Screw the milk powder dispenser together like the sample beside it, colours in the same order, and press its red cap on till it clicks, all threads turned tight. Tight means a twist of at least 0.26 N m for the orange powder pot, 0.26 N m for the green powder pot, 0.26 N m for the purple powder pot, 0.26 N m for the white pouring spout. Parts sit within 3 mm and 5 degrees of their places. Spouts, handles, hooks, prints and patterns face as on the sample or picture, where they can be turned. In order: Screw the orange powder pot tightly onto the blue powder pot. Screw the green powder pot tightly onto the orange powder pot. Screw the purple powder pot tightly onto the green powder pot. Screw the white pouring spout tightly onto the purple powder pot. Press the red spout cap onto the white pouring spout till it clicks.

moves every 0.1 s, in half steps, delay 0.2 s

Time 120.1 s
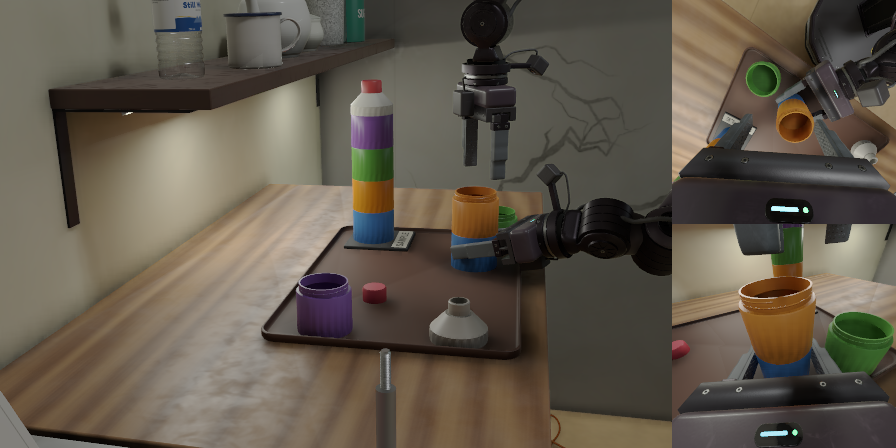C516 R548589527423528557559500580068e655538530 L557561532500600501533501406089e543464465

L523552535502432501500e534546538
L516542521502456501500
L510530510500476500500
L504516501
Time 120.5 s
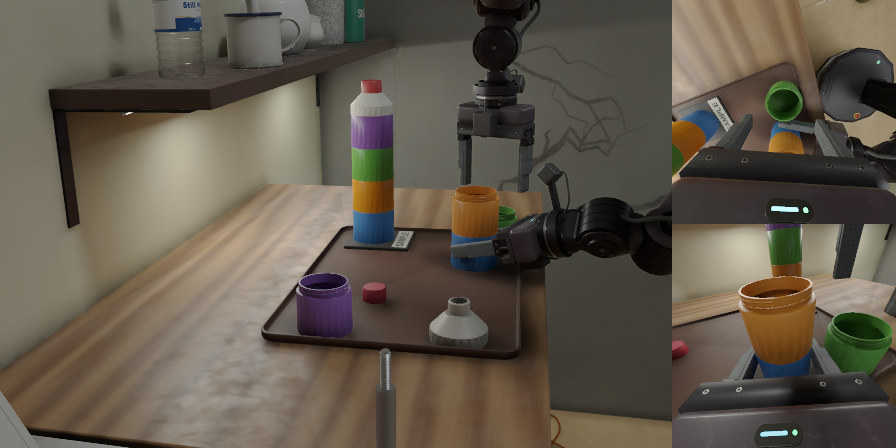C516 R549588527423528557559500580068e655538530 L563571543500600500582500443089e551473476

L501506498
L501500498502500501500
hold
hold
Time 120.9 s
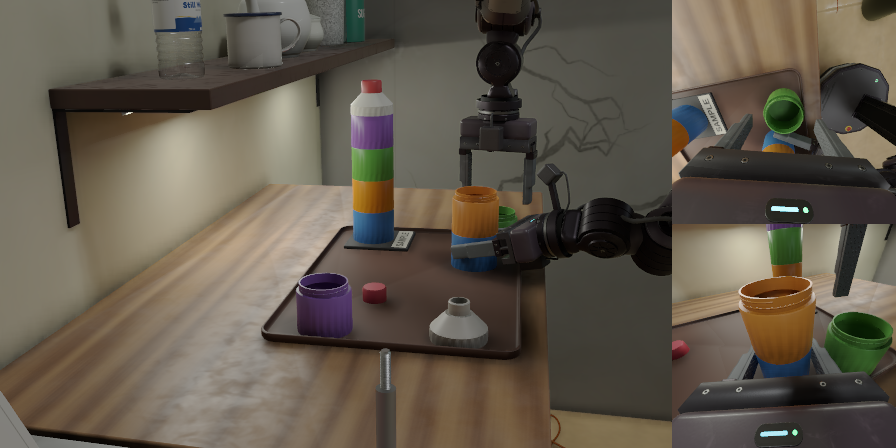C516 R549588527423528557559500580068e655538530 L564576545501600500588499452089e553477478

hold
L500508497
L500522497500500500495
L501538498
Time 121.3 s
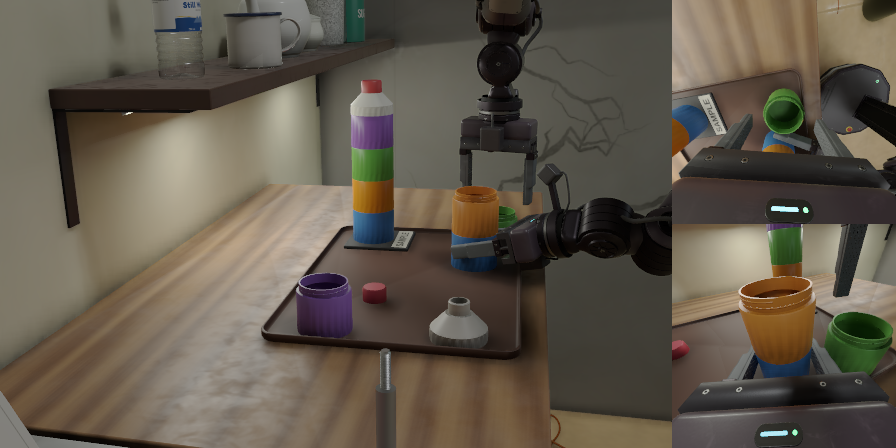C516 R549588527423528557559500580068e655538530 L564576545500600500588500452089e553477478

L501548498500500500493
L501542498
L501530498
L503518497
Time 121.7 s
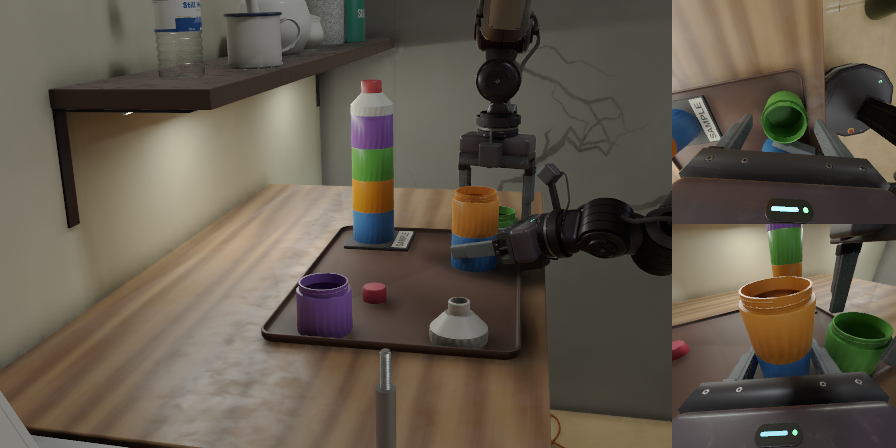C516 R548588527423528557559500580068e655538530 L564584545500600500588500452089e555481479

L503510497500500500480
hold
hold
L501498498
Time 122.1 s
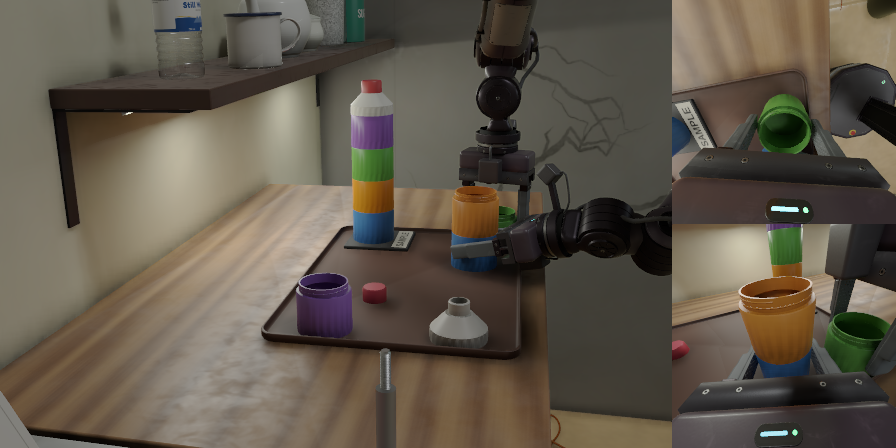C516 R548588527423528557559500580068e655538530 L564589545500600500588500452069e557484479

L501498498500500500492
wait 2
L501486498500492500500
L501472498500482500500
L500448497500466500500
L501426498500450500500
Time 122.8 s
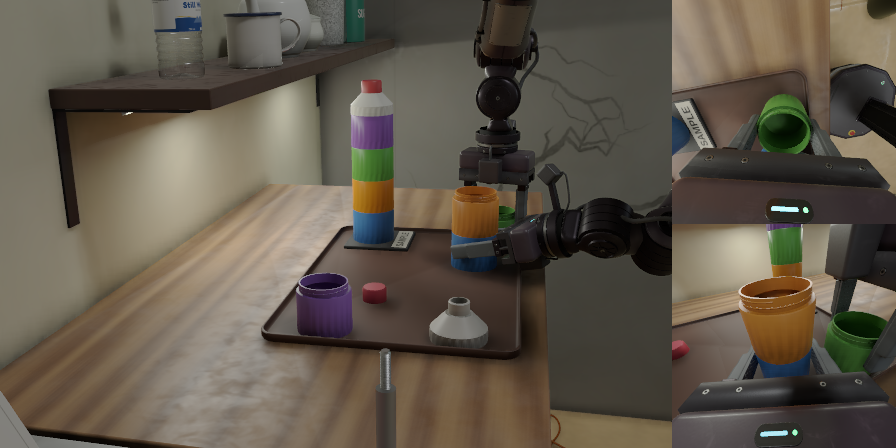C516 R548588527423528557559500580068e655538530 L564588545501600500589500455068e556484479

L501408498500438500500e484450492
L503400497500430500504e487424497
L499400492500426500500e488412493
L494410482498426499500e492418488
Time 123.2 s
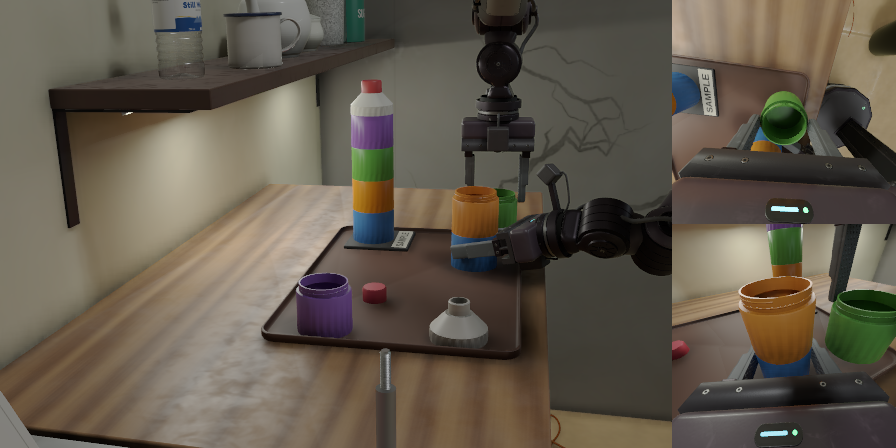C516 R548588527423528557559500580068e655538530 L564573545500600501599500488069e552477476

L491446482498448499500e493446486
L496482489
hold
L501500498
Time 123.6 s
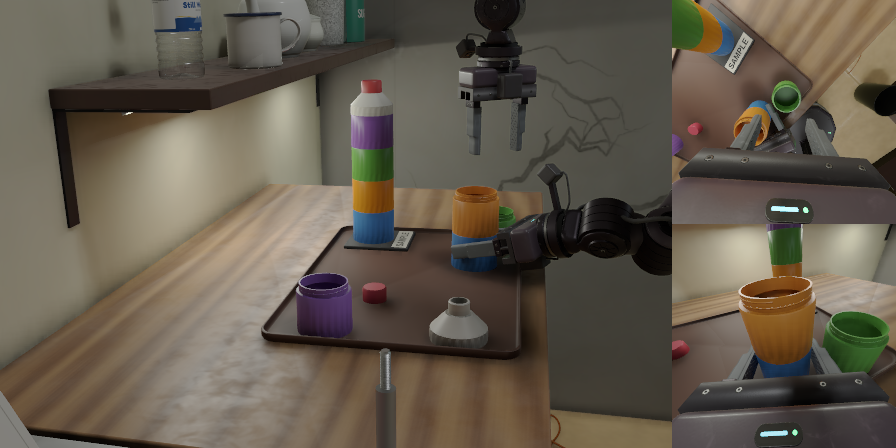C516 R549588527423528557559500580068e655538530 L562555542500600501593500537063e550461473

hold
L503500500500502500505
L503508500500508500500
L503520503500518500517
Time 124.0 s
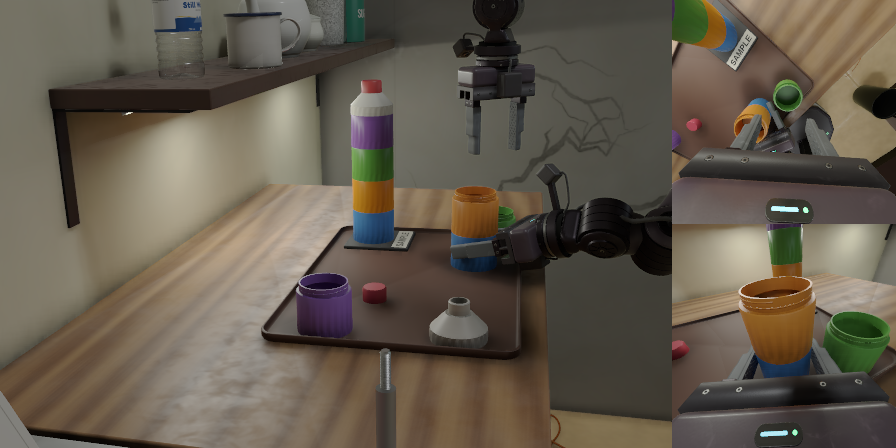C516 R548588527423528557559500580068e655538530 L562555542500600500593500538063e549460473

L505540507499536502500
L505556509499550502525
L505564509502554501500
L506564508503550500500
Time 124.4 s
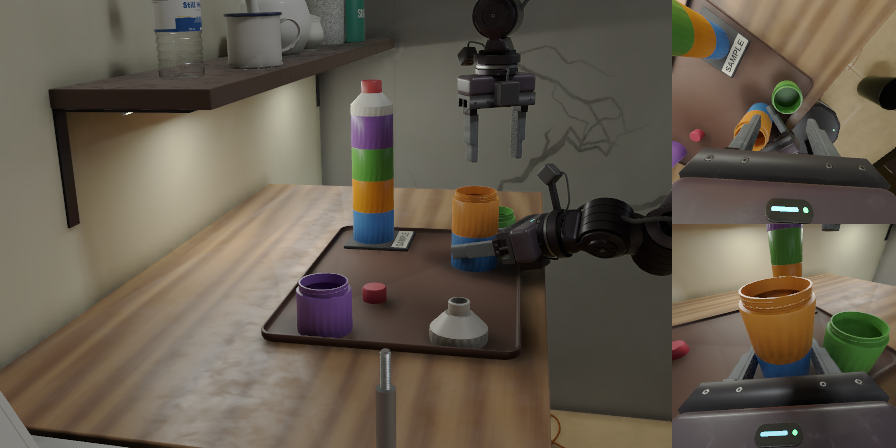C516 R548588527423528557559500580068e655538530 L562560543500600500597500523073e551462475

L503550503500536500500
L503532500500520500500
L501516498502508501500
L501506498
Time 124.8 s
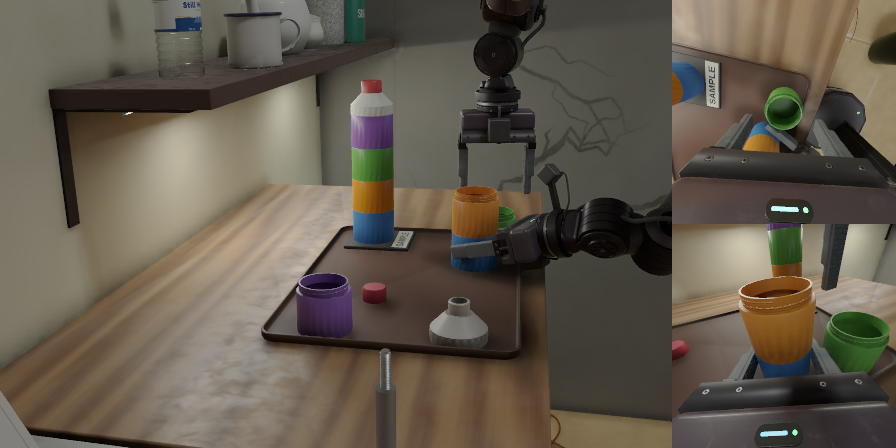C516 R548588527423528557559500580068e655538530 L563574545500600500599500488088e555468480

L501500498
hold
hold
hold
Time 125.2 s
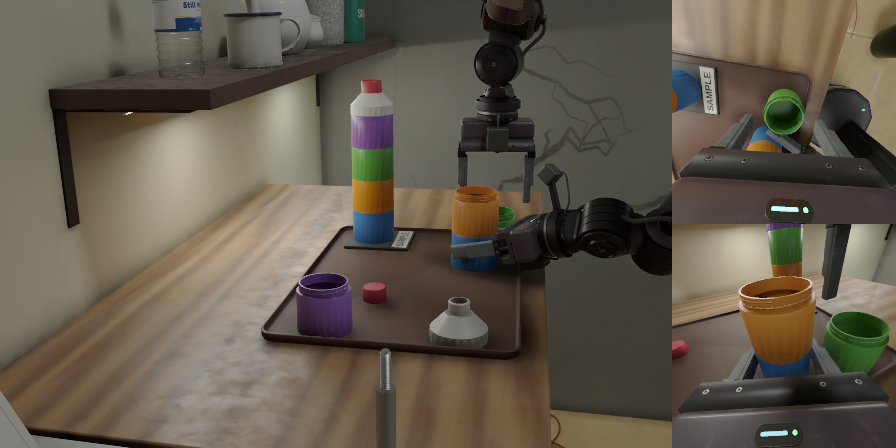C516 R549588527423528557559500580068e655538530 L563576545500600500599500484088e555470480

L501508498e506502508
L500520497500500500496
L500536497
L501548498500500500494
L503544497
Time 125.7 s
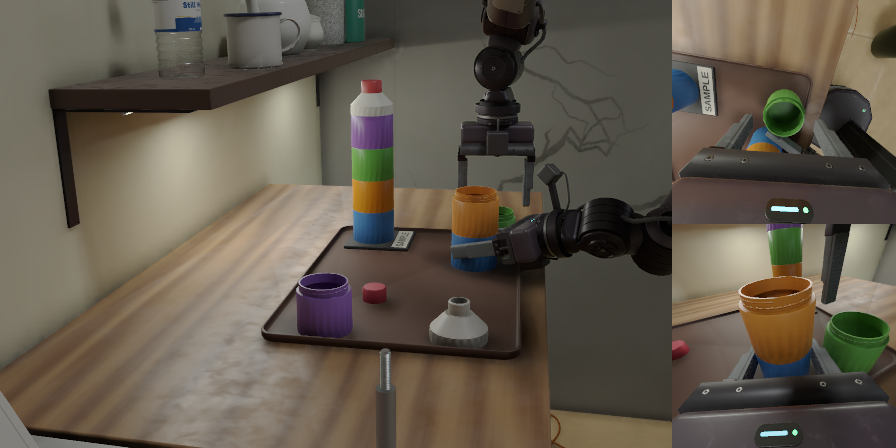C516 R549588527423528557559500580068e655538530 L563578545500600500599500485088e556470481

L503530497
L501518498
L501510498500500500481
hold
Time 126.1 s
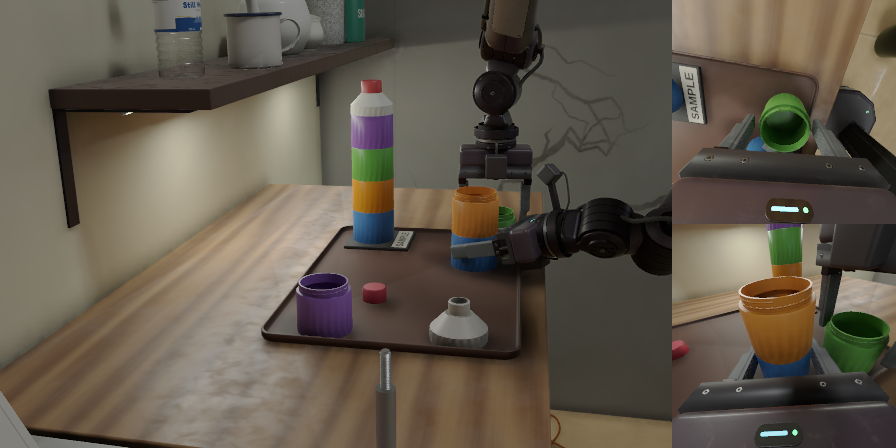C516 R548588527423528557559500580068e655538530 L563587545500600500599500485082e558477482

hold
hold
L503486497500494500493
L503470497500486500500
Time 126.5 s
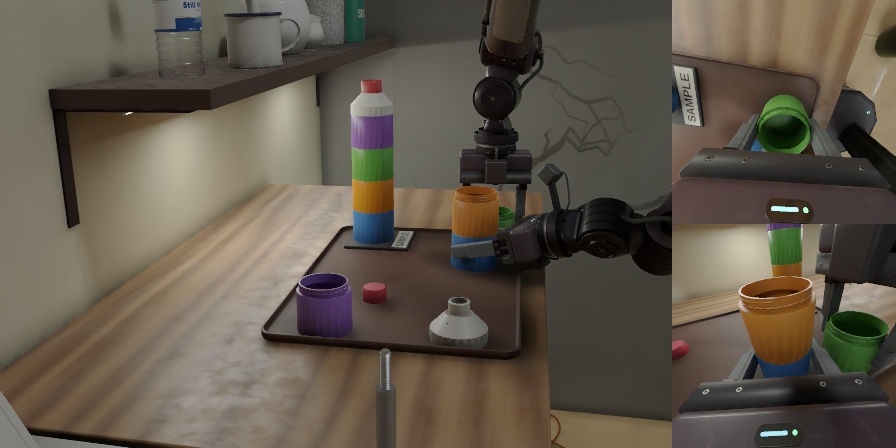C516 R549588527423528557559500580068e655538530 L563589545500600500599500485068e559478482

L501448498500474500500
L500428497500462500504
L503408497500452500500
L501398496500446500500
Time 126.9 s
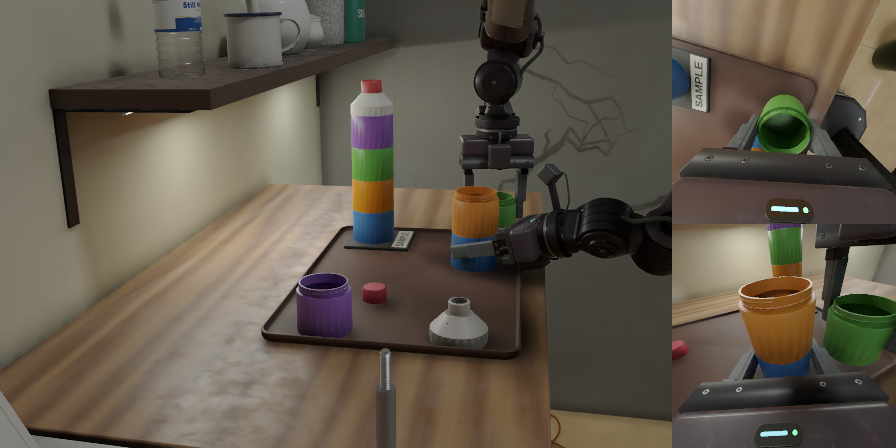C516 R548588527423528557559500580068e655538530 L563581545500600500600500499068e556475481

L498400493500444500500e484458482
L493410484500444500500e485450480
L484432463500446500500e472456462
L472454443500446500500e460472444
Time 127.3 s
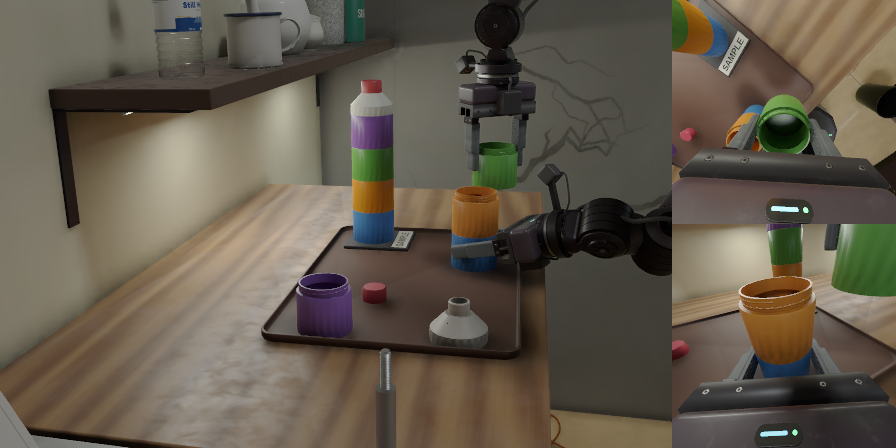C516 R549588527423528557559500580068e655538530 L563562544500600500594500534068e551466476

L462482427498448499500e460480439
L460502426500456497500e462488435
L469510441500468500500
L482510462500480500500
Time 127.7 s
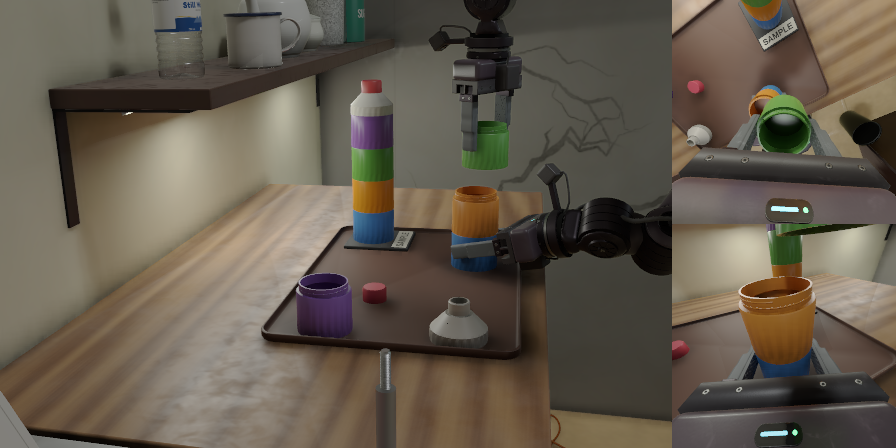C516 R548588527423528557559500580068e655538530 L555552531500600500570500572068e543458465

L494508482
L501504496
L504502501499500502500
hold
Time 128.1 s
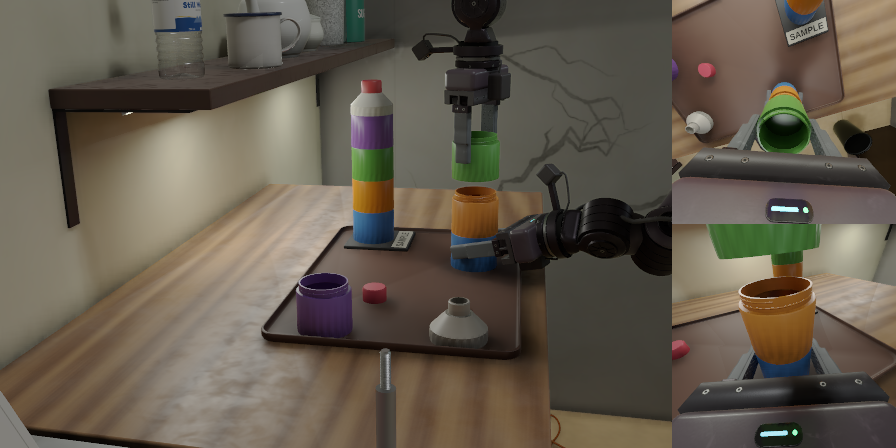C516 R548588527423528557559500580068e655538530 L551554524500600500560500580068e539459456

hold
L501498498
L501500498
L503508500
L503520503
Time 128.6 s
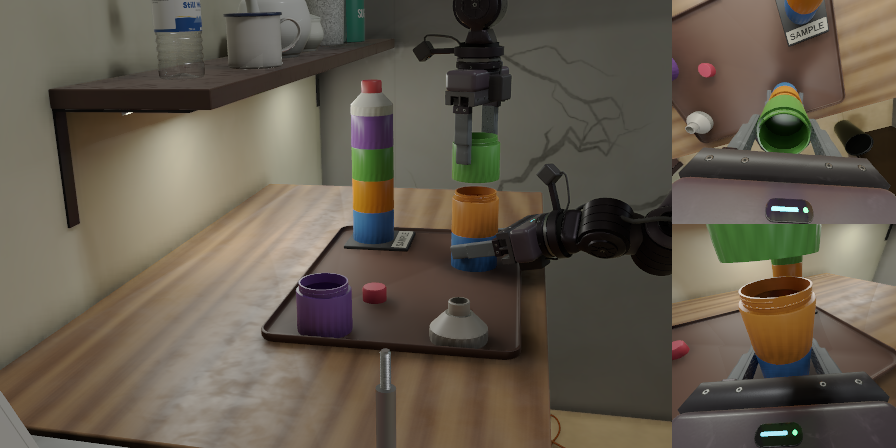C516 R548588527423528557559500580068e655538530 L552554524500600500560500580068e539459456

L502524501
L501520498
L504516498
L503510500500504500500
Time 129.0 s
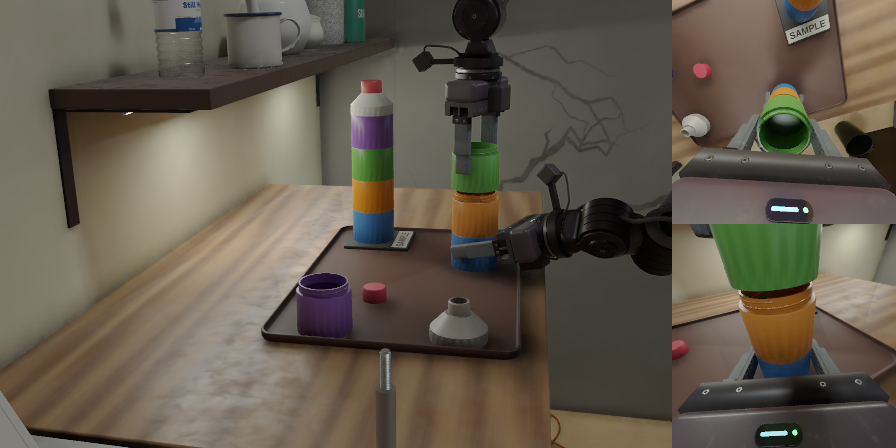C516 R548588527423528557559500580068e655538530 L551559524500600500560500580068e539461457

L503504500500526500500
L502500501500554500500e505484507
L503500500502578501500
L503500500502594501500
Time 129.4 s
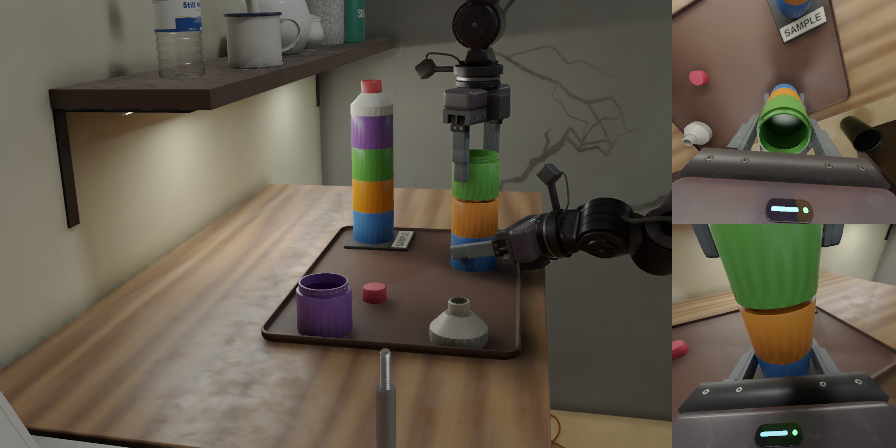C516 R548589527423528557559500580068e655538530 L552561524500600500571500571068e539462458

L503500500500602500500e510474510
L503500500500604500500
L503500500500602500500
L503500500500602500500e514472514
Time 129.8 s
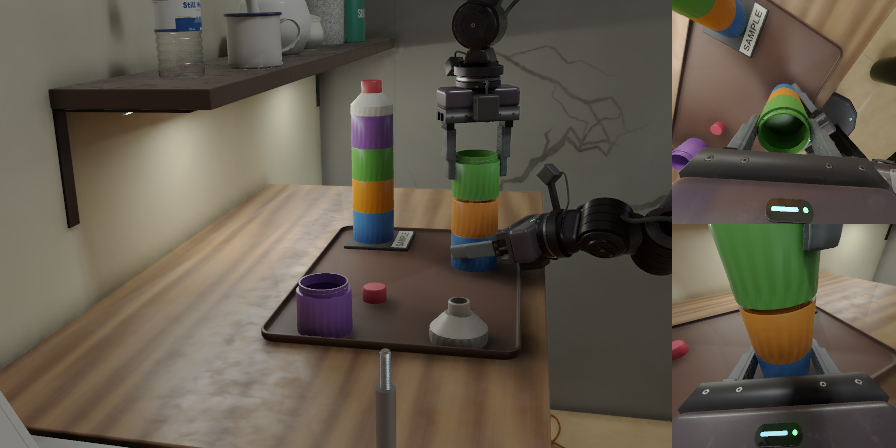C516 R548589527423528557559500580068e655538530 L552561524500600500600500507068e541457459

L501500498500604500500
L501500498500604500500e508490509
L503500500499602502500e502504504
L501500498499602502500
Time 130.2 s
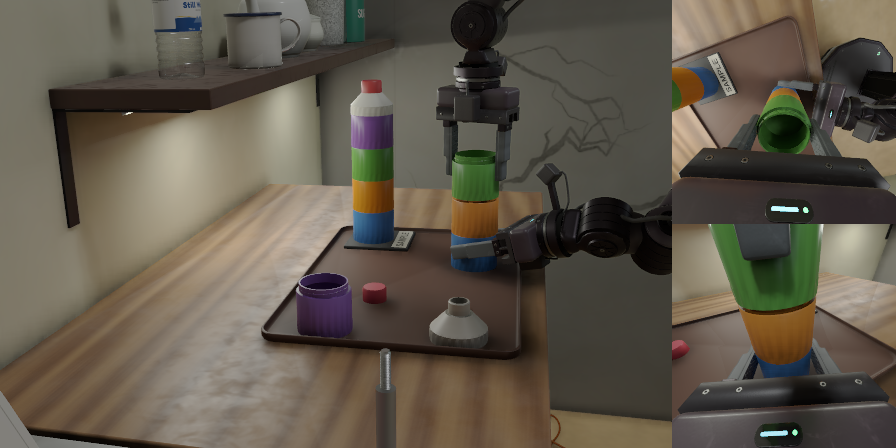C516 R548589527423528557559500580068e655538530 L552561524500600500576500435068e543451462

L501500498500604500500e500504503
L501500498500604500500e499506502
L501500498499602502500e500504503
L501500498499604502500e500504503
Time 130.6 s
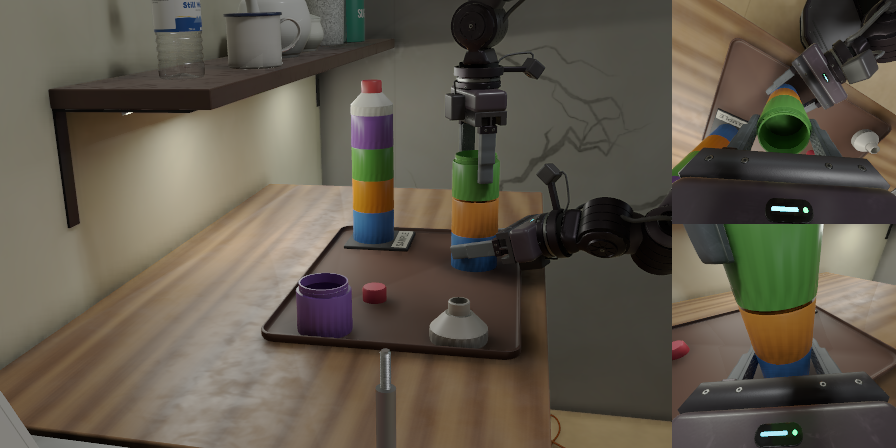C516 R548589527423528557559500580068e655538530 L552561525500600501508500400068e544450462

L501500498499604502500e500504503
L501500498499602502500e502502504
L501500498499602502500e500506503
L501500498499604502500
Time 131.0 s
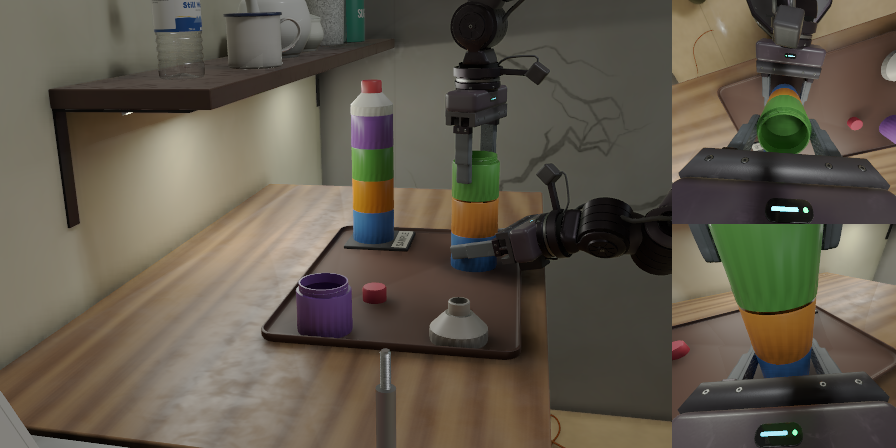C516 R548589527423528557559500580068e655538530 L552561524500600500435501424068e543451462

L501500498499604502500e502502504
L503500500500602503500
L501500498499602502500e502502504
L501500498499604502500e499506502
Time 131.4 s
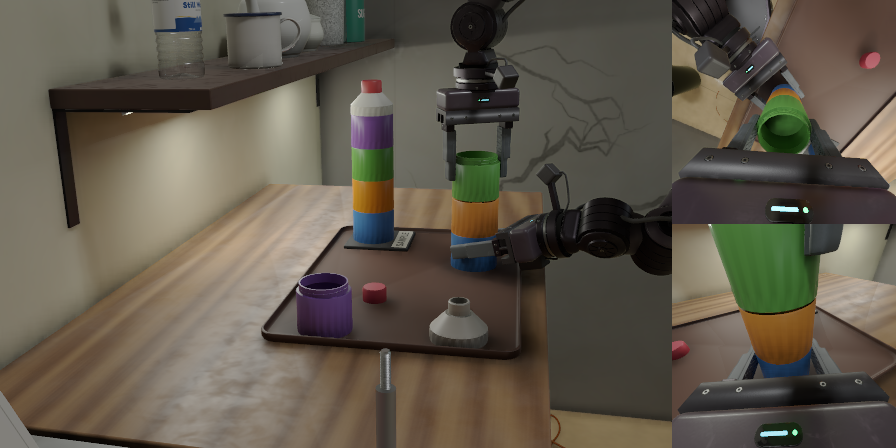C516 R548589527423528557559500580068e655538530 L552562524500600500400500492068e544451462

L500500500502604501500e500504503
L501500498502604501500e500504503
L501500498500602503500e500506503
L503500500500602503500e502502504
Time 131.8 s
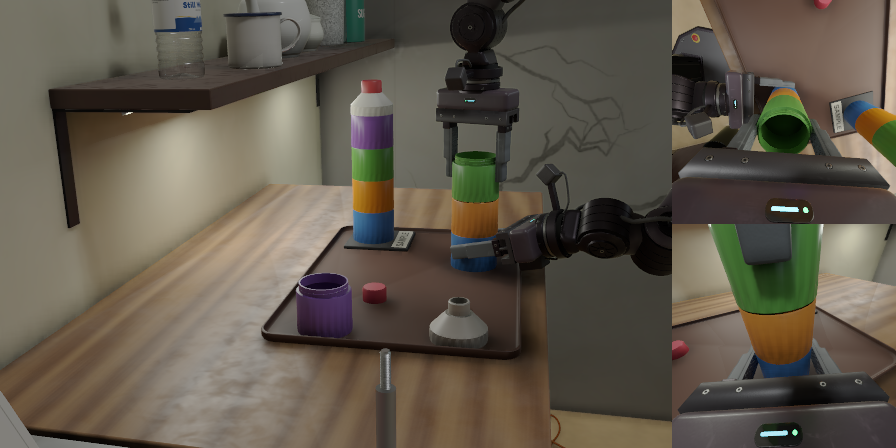C516 R548589527423528557559500580068e654538530 L552562524501600500424500565068e544450462

L502500501499604502500
L502500501500598500500
L501500498502560501500
L503500500502520501500
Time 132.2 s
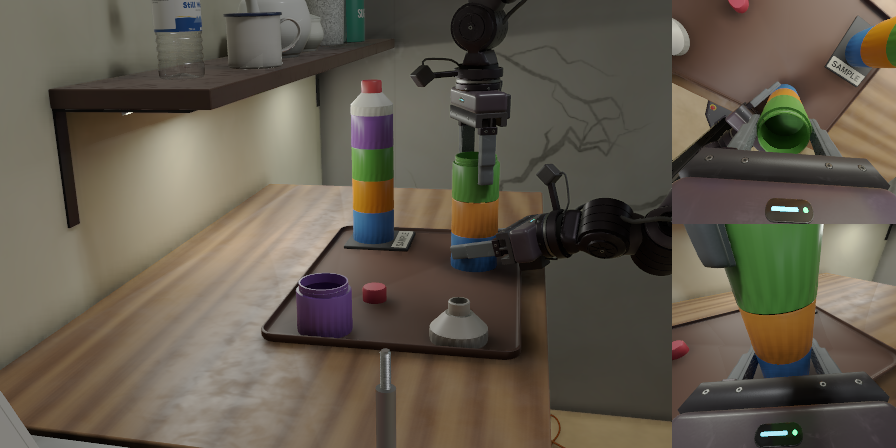C516 R548589527423528557559500580068e655538530 L552562524500600500491500600068e544450463

hold
hold
L501500498500500500510
L501498498
hold
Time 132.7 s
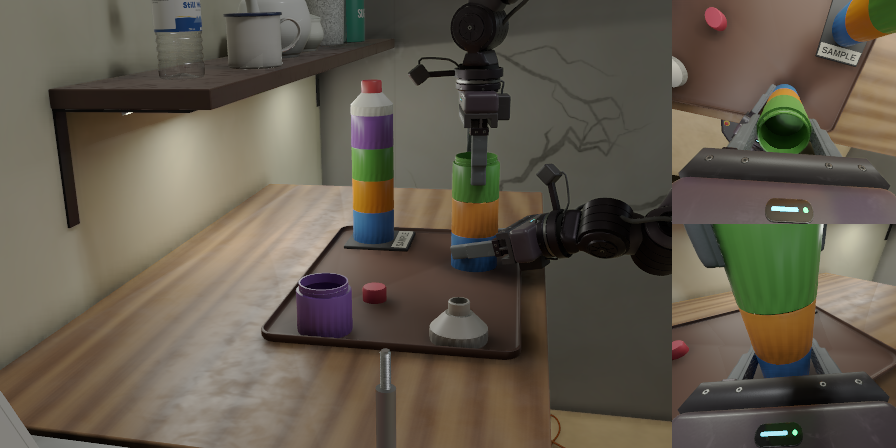C516 R548589527423528557559500580068e654538530 L552562524500600500509500600068e546447464

hold
hold
hold
hold
hold
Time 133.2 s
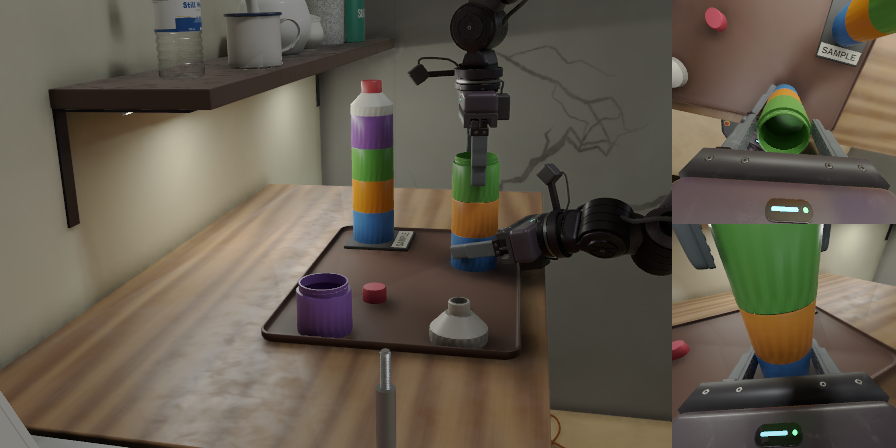C516 R548588527423528557559500580068e655538530 L552562524500600500509500600078e546447464

L503498500500474500500
L503498500500448500500
L501500498500428500500
L501500498500414500500
L504500498500406500500
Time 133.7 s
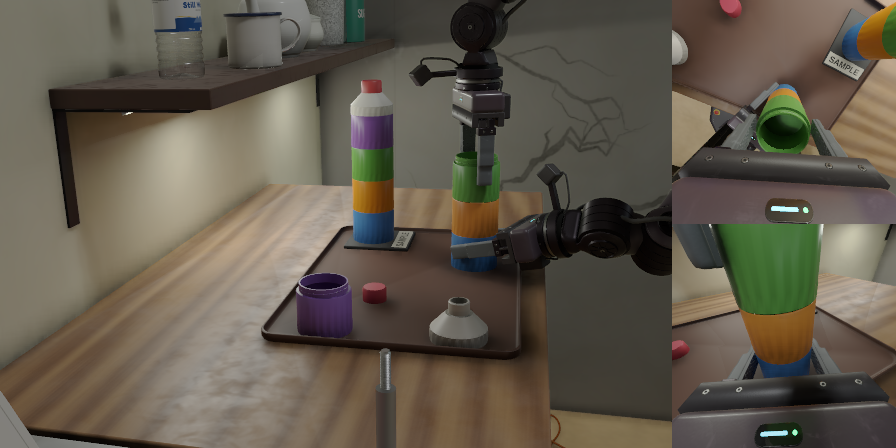C516 R548588527423528557559500580068e655538530 L552562524500600500489500599078e545449463

L504500498502406501500
L503498500500406500500
L503498500500406500500
L503500500500406500500
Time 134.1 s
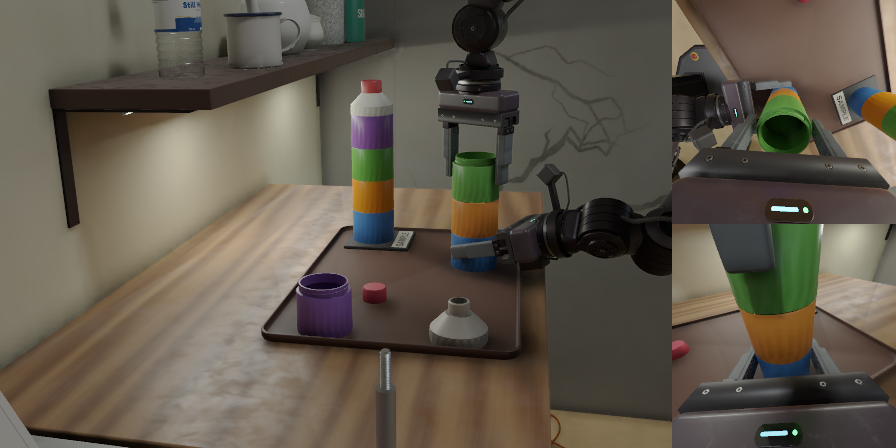C516 R548589527423528557559500580068e655538530 L552562524500600500429500570078e542455460

L501500498500412500484e495518496
L501498498500446500500
hold
hold
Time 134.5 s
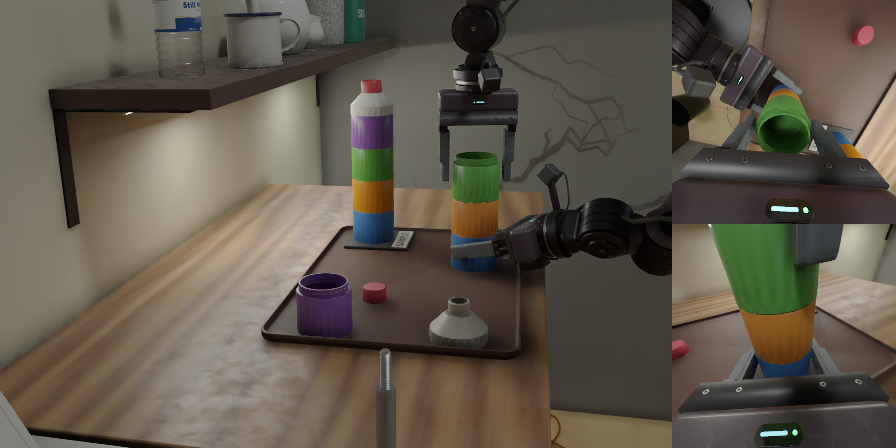C516 R548589527423528557559500580068e655538530 L552562524500600500400500503078e540460459

hold
hold
L503498500500504500492
L503498500500528500500
L503500500500556500500
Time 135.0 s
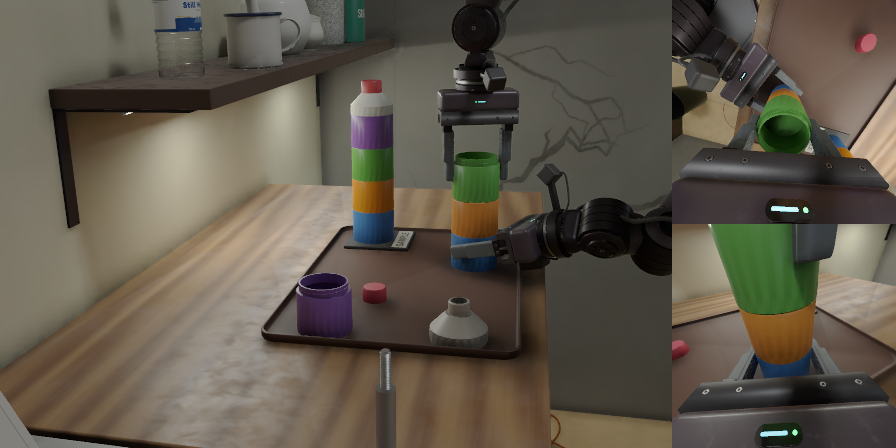C516 R548589527423528557559500580068e655538530 L552562524500600500400500501069e540460458

L503500500500580500500
L503500500502596501500
L503500500502604501500
L501500498500606500500
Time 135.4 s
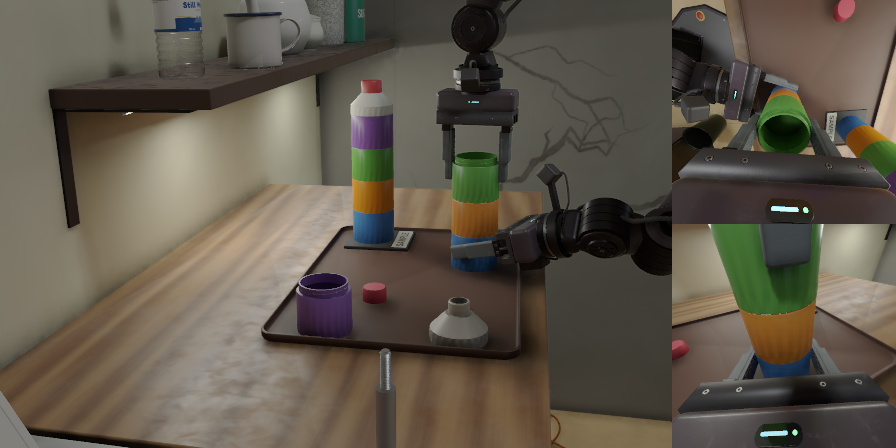C516 R548589527423528557559500580068e655538530 L552562524500600500411500546068e541458460

L501500498499604502500
L503500500499600502500
L503500500500580500500
L501500498500552500500
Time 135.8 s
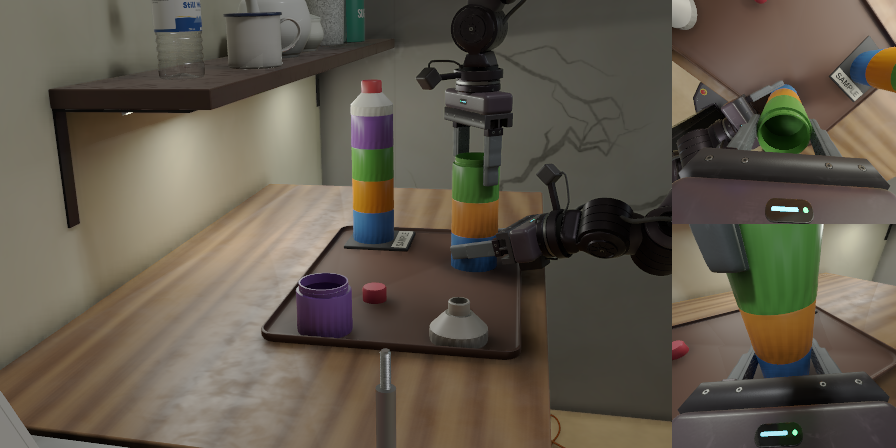C516 R548589527423528557560500580068e654538530 L552562524500600500470500595068e543452462

L503500497500530500500
hold
hold
L503500500
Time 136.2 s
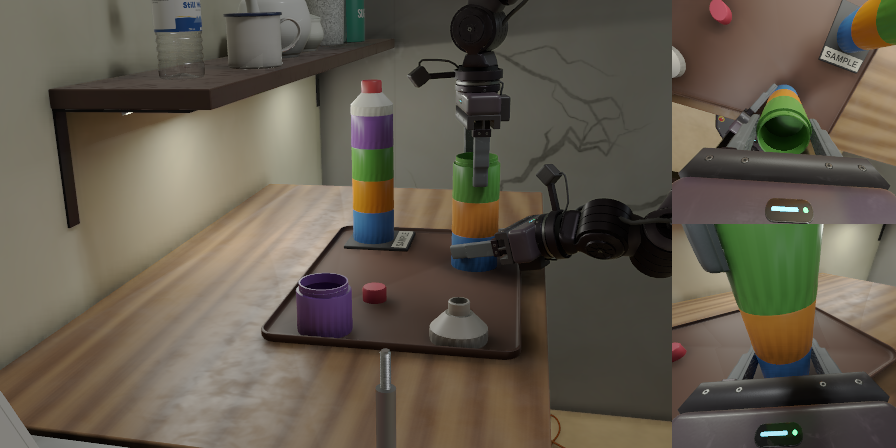C516 R549589527424528559562500579068e654538528 L552562524500600500501500600069e545449463

L503500500499506502520
hold
L501498498
hold
